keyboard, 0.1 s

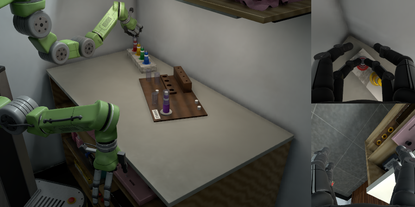R -145 717 721, 0 100 0, 28 0 96, 126, tips 18 -74 147, 18 74 147, -18 74 147, -18 -74 147. L -128 603 1870, 29 71 64, 91 0 -42, 39, tips 18 28 146, 18 -28 147, -18 -10 146, -18 10 146. Base. Camera 1556, 0 51 86, 100 1 0

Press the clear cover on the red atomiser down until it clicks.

L> r13 w1
